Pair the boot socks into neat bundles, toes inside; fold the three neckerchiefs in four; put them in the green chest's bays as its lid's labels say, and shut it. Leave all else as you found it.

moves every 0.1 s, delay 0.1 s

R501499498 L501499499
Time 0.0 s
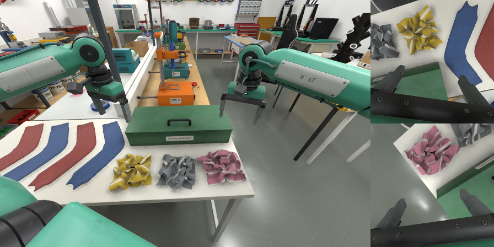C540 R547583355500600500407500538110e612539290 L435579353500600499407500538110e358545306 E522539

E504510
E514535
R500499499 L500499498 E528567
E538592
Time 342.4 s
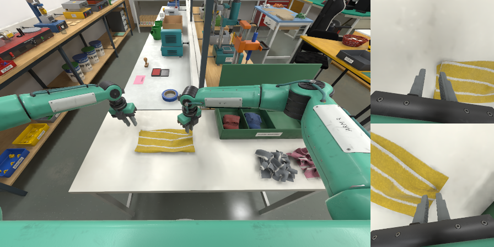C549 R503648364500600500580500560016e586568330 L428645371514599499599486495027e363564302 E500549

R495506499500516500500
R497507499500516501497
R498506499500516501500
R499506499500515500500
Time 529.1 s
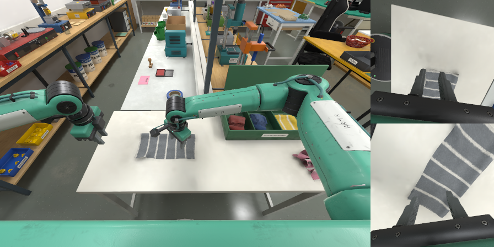C549 R489637340498600506428495569060e581564332 L417616330500600506500494600026e343555270 E500549

R498498502496487498500 L497495500495500500500
R499499500498492499500 L499497499
R500499499
hold
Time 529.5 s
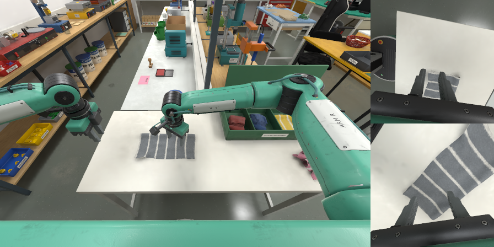C549 R488637341500600500418499558060e579564332 L415614330500600500500500600026e344555271 E500549

hold
R499501500500494500503
R496504502500488500504
R492508504500485500500
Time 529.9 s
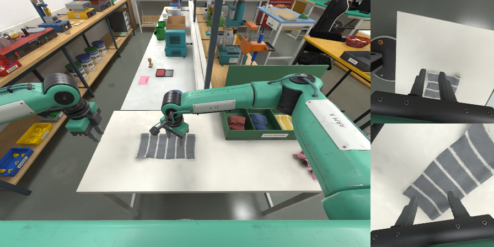C549 R487637342500600500415500552064e578565332 L415614330500600500500500600026e343555271 E500549

R489510505500484500500
R486512507500484500500
R485514507500485500504
R486515507500485500500
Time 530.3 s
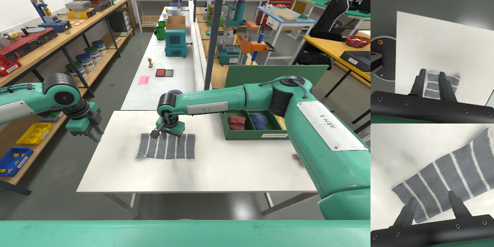C549 R481642345500600500405500531068e571568333 L415614330500600500500500600026e344555271 E500549

R487515506501485500500
R490515505501485500500
R493514504500486500500
R496513502500491500500
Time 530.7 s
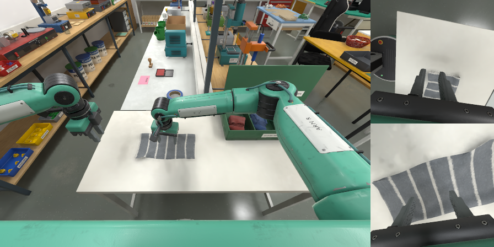C549 R477649347500600500401500511068e566571333 L415614330500600500500500600026e344555271 E500549

R498513501500496500503
R499513500500498500500
R500512500
R500509499501499500500
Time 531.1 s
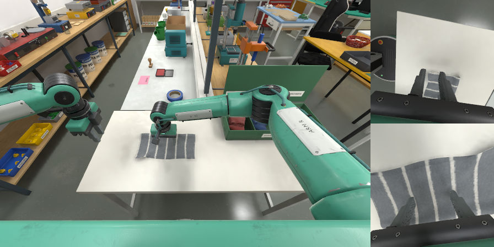C549 R475656348501600499400501502071e563575332 L415614330500600500500500600026e344555271 E500549

R500506499
R500502499500499501500
hold
hold
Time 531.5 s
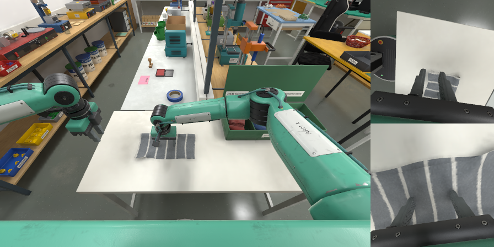C549 R475658348500600500400500501071e563576332 L415614330500600500500500600026e344555271 E500549

hold
R501500499
R501501499
R501503499
R501503499
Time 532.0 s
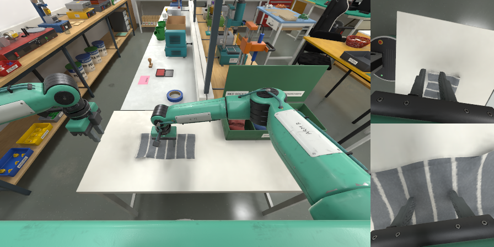C549 R475659348500600500400500501071e563576332 L415614330500600500500500600026e344555271 E500549

R501503499
R501503499500500500497
R501503499500500500509
hold
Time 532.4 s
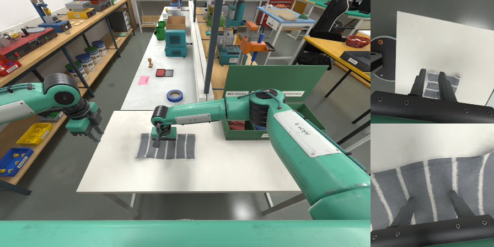C549 R475660348500600500400500501068e562577332 L415614330500600500500500600026e344555271 E500549

hold
hold
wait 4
R501503499500500500494
hold
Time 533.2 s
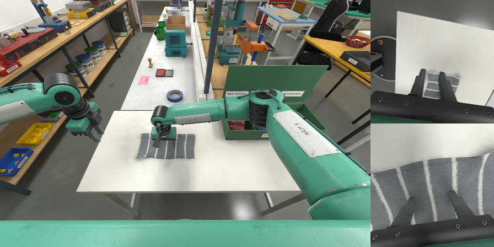C549 R474660349500600500400500501068e562577332 L415614330500600500500500600026e344555271 E500549

R502503499
R502503499
R502503499500500500496
hold
